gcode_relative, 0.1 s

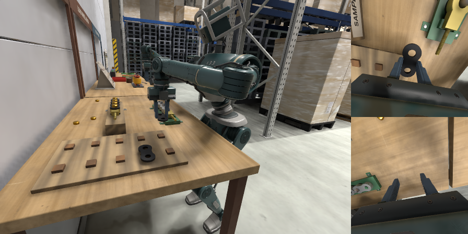R 301 -451 164, 1 1 -100, -19 -98 -1, 55. L 418 129 80, -1 0 -100, -99 13 1, 34. Base. Camera 674 741 307, -44 -83 -33, -89 46 4

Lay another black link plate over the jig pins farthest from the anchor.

T2 G91 G1 X-8.9 Y-19.8 Z2.9 A0.0 B0.0 C0.0 S0.0
